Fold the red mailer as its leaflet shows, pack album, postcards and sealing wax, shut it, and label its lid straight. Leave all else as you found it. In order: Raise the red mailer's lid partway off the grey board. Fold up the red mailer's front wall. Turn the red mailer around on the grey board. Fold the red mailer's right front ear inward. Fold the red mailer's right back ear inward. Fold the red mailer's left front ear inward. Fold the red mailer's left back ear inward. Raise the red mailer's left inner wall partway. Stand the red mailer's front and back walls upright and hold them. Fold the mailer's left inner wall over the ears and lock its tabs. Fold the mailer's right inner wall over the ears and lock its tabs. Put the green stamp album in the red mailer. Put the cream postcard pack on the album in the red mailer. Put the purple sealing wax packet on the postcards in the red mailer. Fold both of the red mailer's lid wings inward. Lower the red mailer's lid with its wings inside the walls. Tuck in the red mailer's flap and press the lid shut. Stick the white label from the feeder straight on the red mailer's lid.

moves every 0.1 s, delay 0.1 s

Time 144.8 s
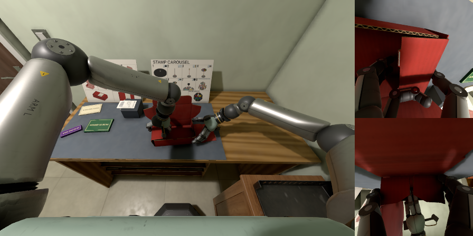C549 R520641350421561494511505401126t500419642i523559646m500568647r477578643e616575291 L470639350472595517405475483077t500541645i523448648m500446646r477521597e432531317 E500548

Lt500493499i500496499
Lt500493499m500499500
hold
hold
L498496497502504489500t500497500
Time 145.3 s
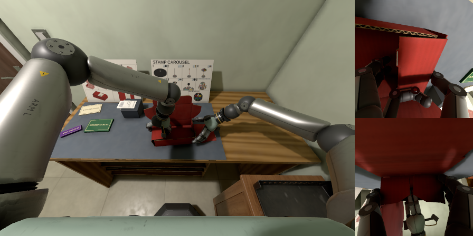C549 R520641350421561494511505401126t500419642i523559646m500568647r477578643e616575291 L469639350472595516405475483077t500538644i523443647m500443647r477521597e432531317 E500548

L497492496505507479500t500499500e438495488
L495491495505507475500t500501500e429499481
R498498498501500499500 L495491494505507475500t500504500
L496491494505508475500t500506500
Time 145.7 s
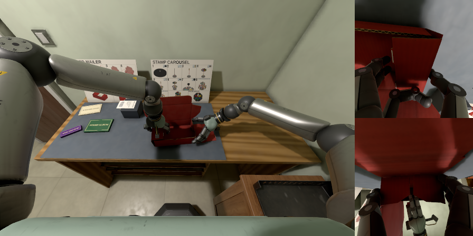C549 R520641350421561494512505401126t500419642i523559646m500568647r477578643e616575291 L469637349498597523401500490076t500537644i523443647m500443647r477521597e410529312 E500548

L496492494505508475500t500506500
R500500499 L494493494505507475500t500502500
L493494493505507475500e444529455
L493494493506508474500t500500501e453528454
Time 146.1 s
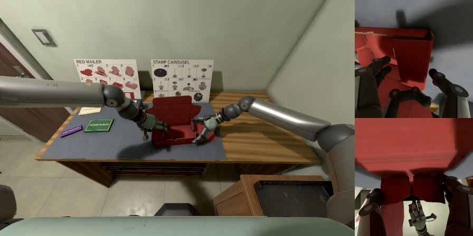C549 R520640350421562494511505401126t500419642i523559646m500568647r477578643e617575291 L468633347536589528407537502081t500542644i523443647m500443647r477521597e380538297 E500548

L493494495506507476500
L495497496504504485500
hold
hold
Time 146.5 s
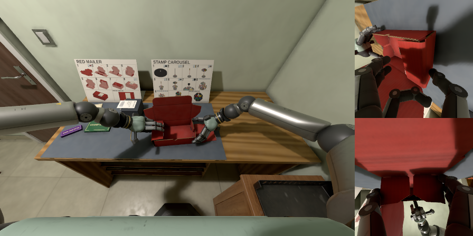C549 R520640350422562494511505401126t500419642i523559646m500568647r477578643e617575291 L467631345564571530424563513082t500542645i523443647m500443647r477521597e366548281 E500548

hold
hold
L500499499
hold
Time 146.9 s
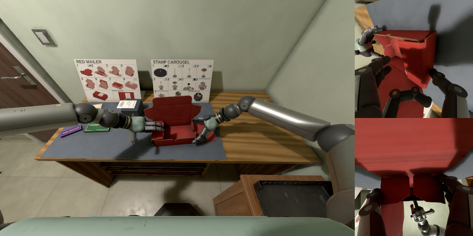C549 R520641350422562494511505401126t500419642i523559646m500568647r477578643e617575291 L466631345565571529424564514082t500542645i523443647m500443647r477521597e365548280 E500548

L501498499
hold
hold
hold
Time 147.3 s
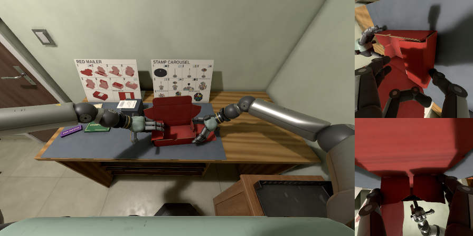C549 R520640350422562494511505401126t500419642i523559646m500568647r477578643e617575291 L467631345565571529424564513082t500542645i523443647m500443647r477521597e365548281 E500548

Lt500489500i500516501m500517501
Li500517501
Lt500489500i500517501m500517501
Lt500486498i500515499m500515499
Lt500483497i500511499
